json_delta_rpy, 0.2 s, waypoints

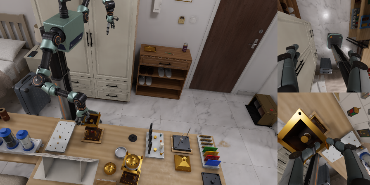R 422 -541 235, 0 -1 -100, -46 -89 1, 28, tips 0 -18 145, 12 14 146, -12 40 148. L 314 325 581, 0 0 -100, 0 -100 0, 126, tips 0 75 145, 12 -74 147, -12 -74 147. Base. Camera 938 -1327 1377, -12 73 -67, 97 24 9

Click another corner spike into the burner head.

{"right": {"position": {"x": -4.6, "y": -4.2, "z": -1.3}, "rotation": {"roll": -0.5, "pitch": 0.3, "yaw": -0.2}, "grip": 0.23, "thumb": {"thumb_x": 0.0, "thumb_y": -0.1, "thumb_z": -0.1}, "index": {"index_x": 0.0, "index_y": 0.1, "index_z": -0.2}, "middle": {"middle_x": 0.0, "middle_y": 0.8, "middle_z": -0.2}}, "left": {"position": {"x": 0.6, "y": 0.2, "z": -0.2}}, "base": {"forward": -0.5, "left": -0.1, "turn_left": 0.0}}
